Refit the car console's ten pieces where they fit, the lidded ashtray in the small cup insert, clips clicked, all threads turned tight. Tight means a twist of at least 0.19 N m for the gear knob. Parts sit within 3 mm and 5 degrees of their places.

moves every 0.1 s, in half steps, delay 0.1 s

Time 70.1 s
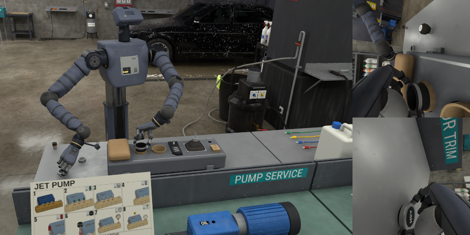C524 R364725574444583492514500401035t515511625i515577625m507543571r490540564l479539557e326656647 L460695595481581445595501469033t516487624i516423626m506455562r490457556l478458551e504638686

R533408508500478500500m500500497r500500497l500500498e470442480 L500498502t500502500i501498500
R550402515502470500500m500500497r500500497l500500498 L501490502t500503500i501497500
R565404519502464500500 L506460508t500503500i501496500
R575412521500460500500m500500497r500501497l500501498 L516434518500496500500t499506500i499493500m500501505r500502504l501502502
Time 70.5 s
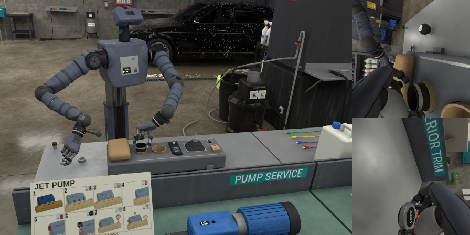C524 R372705576447583482533500405034t515511625i514577625m507543567r490540560l479539554e319643642 L460694595481581445595501469038t516490624i516419626m506455562r490457556l478458551e506637687

R575424521500460500500 L535440542500486498500t499504500m500501506r500501504l500501503e587470547
R573436521500462500500 L550460564502474500500m500499507r500502507l500502506e606474572
R579440522500460500500m500501498r499501499l500501499 L562472580502464500500m500500506r500501505e609474591
R589440524500454498500 L568478589502456500500t500499500m500500505r500500504l500500502e604464603
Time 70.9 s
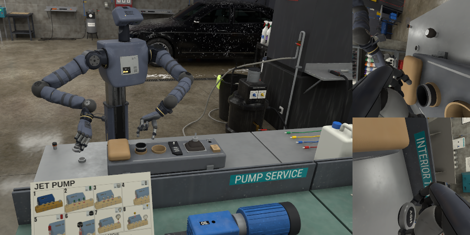C524 R387691579453583468556500417034t515511625i514577625m507543565r491541557l479540552e320639640 L467683603488582444598500480045t515494624i515413626m506456569r490459560l478460555e521632696

R595444526500452498500 L569480594502450500500t500499500r500500502l501500502
R596450526500452500500m500501499r500501499l500501499 L567482593502448500500m500500502r500500502
R595454524500452500500 L566486591502446500500
R593462524500454498500 L563490586503446503500r500500501l500500501
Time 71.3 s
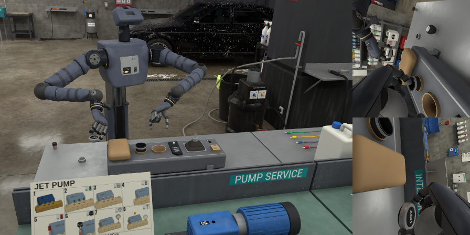C524 R408678584467583454581500442035t515511625i514577625m507545563r490541557l478541551e325641635 L484678623510582444599499516044t515494624i515413626m506456574r490460565l479461558e542622719

R595468524500456498500 L561492584503444503500
R601476524500456500500 L567494587502440500500
R607484525500454500500 L573492588502436500500
R611496528500456498500 L576494589501436502500
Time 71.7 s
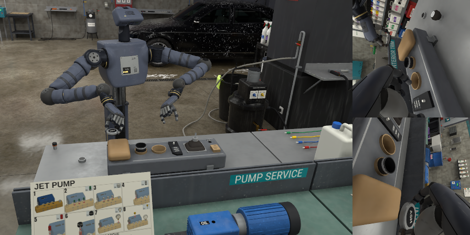C524 R430671589485583446596500473035t515511625i514577625m507545562r490542556l478542551e336647630 L499677642531583454583500556044t515494624i515413626m506456574r490460566l478461559e549621741

R607512525500458498500 L578498590502438500500
R596538522500460500500 L578500590502440500500
R580562520500466500500t499527495r500501500 L576502589502442500500
R548572512500474498500 L576508589502448500500
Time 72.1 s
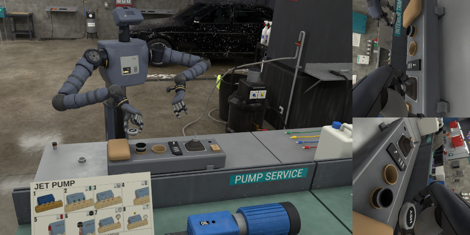C524 R454674594503583444600500505035t515511625i514577625m507545562r490542556l478542551e352652625 L517676663547584473549500587044t515494624i515413626m506456574r490460566l478461559e550623763

R519564505500482498500 L573516587502454500500
R502538500 L559524570500464500500
R498512501500498500500 L540528547500476500500
R498502500t502528495 L521518524
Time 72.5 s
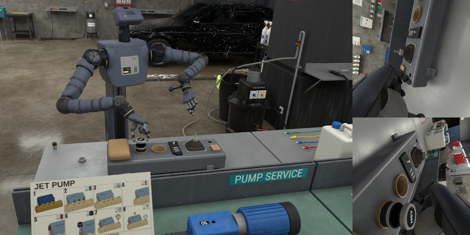C524 R461686596511583445598500519035t513511624i514577625m507545562r490543556l478542551e355656627 L533679681553584491517500599044t515494624i515413626m506456574r490460566l478461559e547621780

hold
hold
hold
L498500500
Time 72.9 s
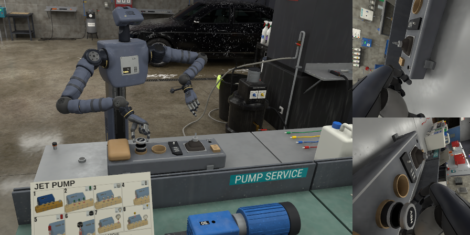C524 R461687596511583445598500520035t513511624i514577625m507545562r490543556l478542551e355656627 L536681684553584494512500599044t515494624i515413626m506456574r490460566l478461559e546620782

hold
R500504502502500499500
R500512502504500499500
R500516502t503527495
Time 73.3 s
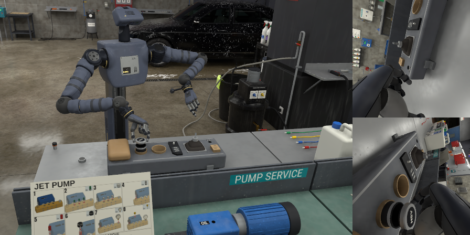C524 R461687596511583445598500519035t513511624i514577625m507545562r490543556l478542551e355656627 L535681684553584494512500599044t515494624i515413626m506456574r490460566l478461559e546620782

R500514502
R500512500
R500512500
R500508500
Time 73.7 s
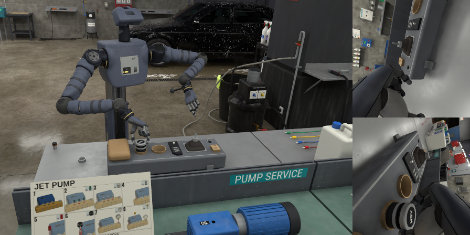C524 R461690596511584446598499519035t514511624i514577625m507545562r490543556l478542551e355657628 L535681684553584494512500599044t515494624i515413626m506456574r490460566l478461559e546620782

hold
hold
R500502502t501520498i503481497 L500500500500498500500
Rt500506500i501494500
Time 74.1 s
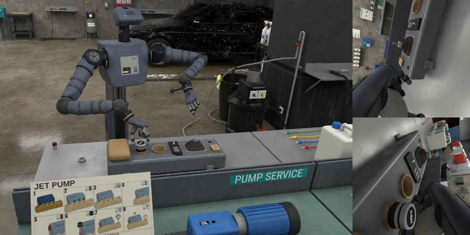C524 R461691596511584446598499519035t514511624i514577625m507545562r490543556l478542551e354658628 L535681684553584494512500599044t515494624i515413626m506456574r490460566l478461559e546620782

R500498500t500499500i500501500
R500494500t501498500i500502500
R496480499t501497500i500503500
R488466497499500504500t500496500i500504500m500500501
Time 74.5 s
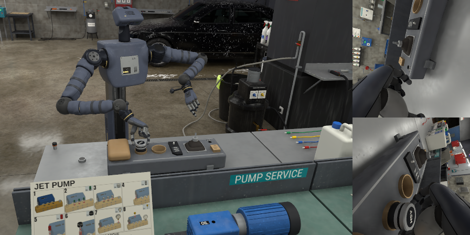C524 R461690596511584446598499520039t514508624i514579626m507545562r490543556l478542551e354657628 L536681684553584494511500599044t515494624i515413626m506456574r490460566l478461559e546620782

R469468492499500512500t500494500i500509500m500499505r500498504l500499501
R452480488497500520500t500497500m500499506r500499504l501498505
R455496489496500517500i501505500m500500506r500500505l500498504
R471510493497500512500m500500506r500499505l501499506
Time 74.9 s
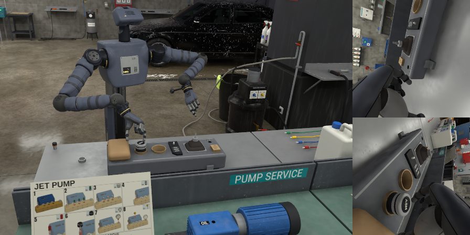C524 R452685594502583445598510520048t515504624i514588626m507544569r490542560l478540555e351652625 L535681684553584494511500599044t515494624i515413626m506456574r490460566l478461559e546620782

R484520496t501501500m499499505r500499505
R496526499t500501500r500499503l501500503
R498534500t500501500m500500502r500500502
R499542498l500500501
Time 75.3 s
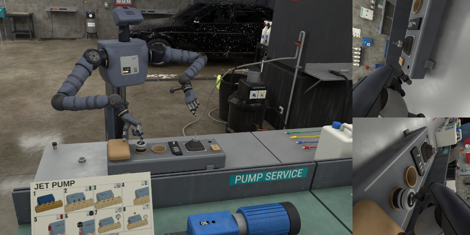C524 R451687594502582443597511520046t515504624i512587625m506543574r490540565l479539559e349652626 L535681685553584494511500599044t515494624i515413626m506456574r490460566l478461559e546620782

R497540497i504501500
R497538495504500509500i504503500
Ri505503501
hold
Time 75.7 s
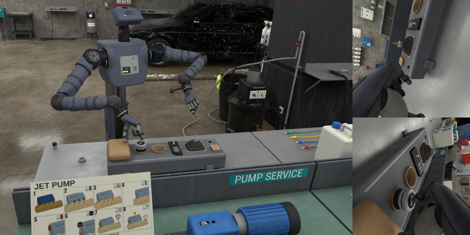C524 R451688594505582443598508520046t515505624i512587624m506544574r490540566l479539559e348652627 L535681685553584494511500599044t515494624i515413626m506456574r490460566l478461559e546620782

R498530493503502511500t500504500i504499501
R506492477502502507500t500506500i503493501m500500499
R514450454500506500500t501514500i504484500m500500497r500500497l500500498
R519422426499512498500t502523498i503475497
R507418417500518498500t500497500i500506500m500500501r500500501l500500501
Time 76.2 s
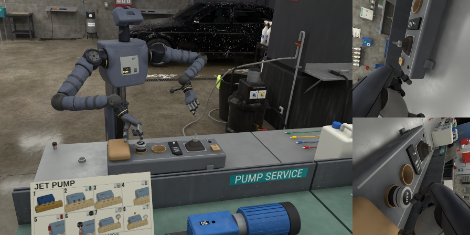C524 R452683589504582444598508518035t515512625i515579625m506544573r490540565l479539559e350651625 L535682684553584494511500599044t515494624i515413626m506456574r490460566l478461559e546621782

R478432416500522498500t499489500i499515501
R445452422500524500500
R415484444500526500500
R394512469499528498500
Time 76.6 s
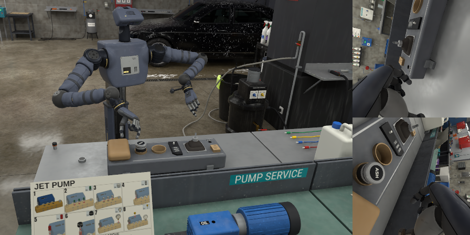C524 R448669572496583444600507503039t515510624i515584626m506544574r490540566l478539560e352644620 L536681685553584494511500599044t515494624i515413626m506456574r490460566l478461559e546620782

R390534495499528498500
R393544514499528498500
R400554528499530498500
R406560536500532498500
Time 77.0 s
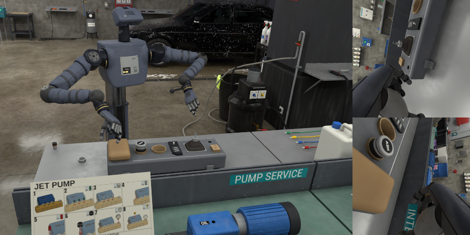C524 R424675569486583446598505482041t515509624i515585625m506544574r490541566l478539560e334640628 L535681684553584494511500599044t515494624i515413626m506456574r490460566l478461559e546620782

R411564541500530498500
R414566546500530498500
R419570552500530498500
R426572558500530498500
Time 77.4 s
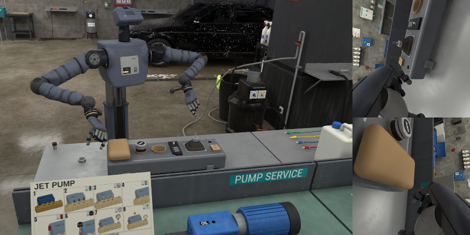C524 R404688578475583450591503459041t515509624i515585625m506544574r490541566l478539560e319633637 L535681684553584494511500599044t515494624i515413626m506456574r490460566l478461559e546620782

R430574563500528498500
R436574566499526498500
R443576570498524500500e487516526
R451574570500522500500
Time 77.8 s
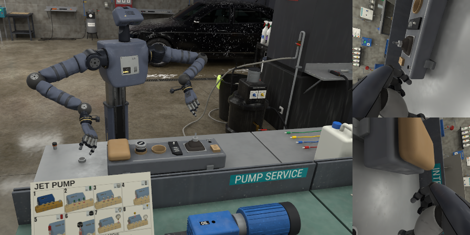C524 R388704592467583455581501441041t515509624i515585625m506544574r490541566l478539560e312629644 L536681684553584494511500599044t515494624i515413626m506456574r490460566l478461559e546620782

R462562562500516500500
R473548551500512500500
R487528528
R496510509
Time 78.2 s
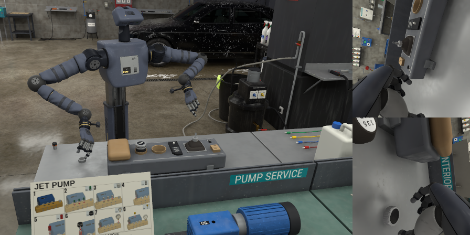C524 R379718606462583460573500431041t515509624i515585625m506544574r490541566l478539560e310635650 L535681684553584494511500599044t515494624i515413626m506456574r490460566l478461559e546620782

hold
hold
R500510498500502500500t500506500i500496500
R500522498i500495500
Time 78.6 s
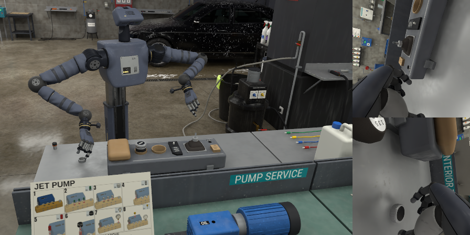C524 R379719607462583460572500431041t515509624i515585625m506544574r490541566l478539560e310636651 L535681684553584494511500599044t515494624i515413626m506456574r490460566l478461559e546620782

R500526500t500506500i500495500
R500524500t500504500i500495500
R498520500t500503500i500495500
R500512500t500503500i500495500
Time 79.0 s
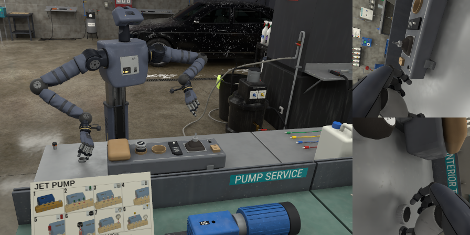C524 R379725607461583460572500430030t515516624i515578626m506544574r490541566l478539560e311641653 L535681684553584494511500599044t515494624i515413626m506456574r490460566l478461559e546620782

R500506500t501504500i500495500
Ri500495500
Rt500504500i500495500
Rt500504500i500494500
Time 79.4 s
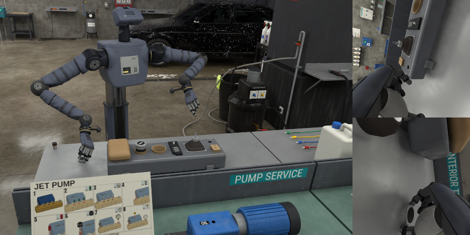C524 R378726607461583460572500430024t515519624i515572626m506544574r490541566l478539560e311642653 L535681684553584494511500599044t515494624i515413626m506456574r490460566l478461559e546620782

Ri500495499
Rt501513497i502486496m500500498r500500498l501500498
Rt502523494i503478493m500500497r500500497
Rt502526492i503476492m500500497l501500497
R502494499t502527492i503476492m500500497r500500497
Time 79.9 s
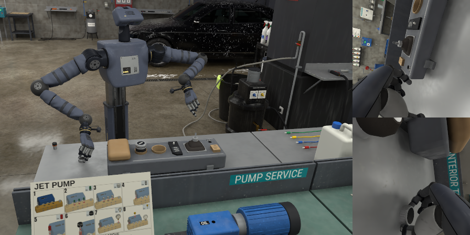C524 R378726607461583460572500430021t515521624i516569625m507544572r490541564l479539558e311642653 L535681684553584494511500599044t515494624i515413626m506456574r490460566l478461559e546620782

R514468485500498500500t502526493m500500497r500500497l500500498
R529438468498494500500i504475492m500500497r500500497l500500498
R542416455500488502500m500500497r500500497l500500498
R552406451500484502500
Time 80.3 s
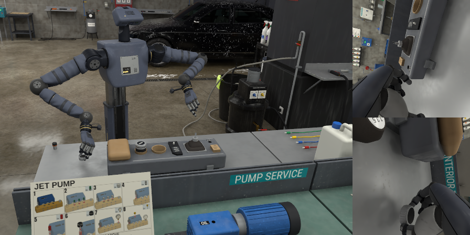C524 R382719603462583459573500432020t515521624i515569625m507544568r490540561l479540556e312639650 L535681684553584494511500599044t515494624i515413626m506456574r490460566l478461559e546620782

R561404454500482500500m500500497r500501497l500501498
R567406457500482498500
R571408462500480500500m500500497l500501498
R575412463500478500500m500501498r499501498l500501498
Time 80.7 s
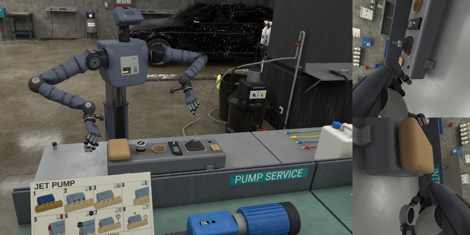C524 R395699593467583455581500442020t515521624i516569625m507544565r491541558l479540553e314634643 L535681684553584494511500599044t515494624i515413626m506456574r490460566l478461559e546620782

R583416467500478500500
R588418471498478500500
R591422474499476498500
R594428478500474500500
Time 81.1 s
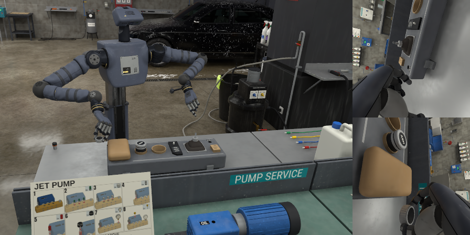C524 R413680585475583450590500456021t515521624i516569625m507545563r490542556l478541551e324640635 L535681684553584494511500599044t515494624i515413626m506456574r490460566l478461559e546620782

R598432481500474500500
R601434484498474500500
R606438490499474498500
R609444494500474498500
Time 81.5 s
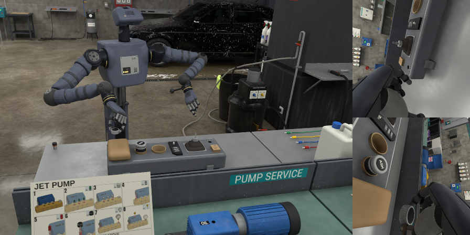C524 R437663581487583445597500477021t515521624i516569625m507545563r490542556l478541551e348646623 L535681684553584494511500599044t515494624i515413626m506456574r490460566l478461559e546620782

R610452497500474500500
R613456502500472500500
R615464509500472500500
R616474513499474498500
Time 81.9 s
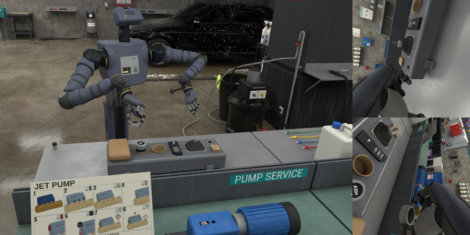C524 R459654580496583444600501495021t515521624i516569625m507545563r490542556l478541551e366645617 L535681684553584494511500599044t515494624i515413626m506456574r490460566l478461559e546620782

R616486521499476498500
R614496529500476500500
R610514538500474500500
R602532546499476498500
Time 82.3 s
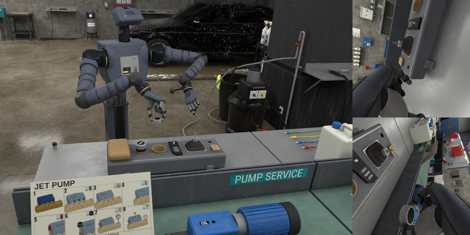C524 R485650584507583445599501514021t515521624i516569625m507545563r490542556l478541551e388642616 L535681684553584494511500599044t515494624i515413626m506456574r490460566l478461559e546620782

R585554556499478498500
R564574564500478498500
R539590568500478498500
R518598568500480498500
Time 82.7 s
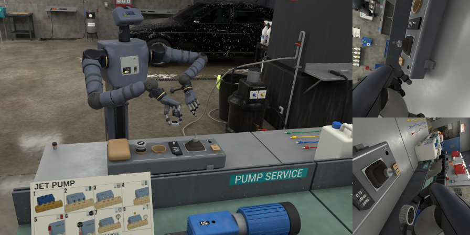C524 R505661596517583447595501531021t515521624i516569625m507545563r490542556l478541551e401646621 L536682684553584494511500599044t515494624i515413626m506456574r490460566l478461559e546620782

R497602567500482500500t504526492i503476492r500501500
R484600562500484500500
R477584550500486500500
R476564537500490500500
